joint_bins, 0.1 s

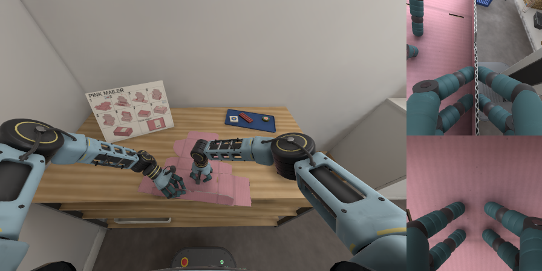R joints 73 3 -114 66 84 -61 -14, 455 8 817, 0 0 -100, 14 99 0, 20, tips 19 -18 131, 19 19 131, -19 18 131, -19 -18 131. L joints 89 32 -146 88 -3 40 160, 366 100 851, -30 -68 -67, -95 14 28, 0, tips 19 7 130, 19 -5 130, -19 -6 130, -19 6 130. Torso joints 789. Base. Head 0 48. Camera 128 -1 1487, 67 0 -74, 0 -100 0

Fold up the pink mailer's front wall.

128 128 128 128 128 128 128 54 128 128 128 128 127 128 128 127 128 128 128 128 131 138 129 144 124 109 116 0 128 128 128 128 128 128 128 128 128 128 128 128 128 128 128 128 128 128
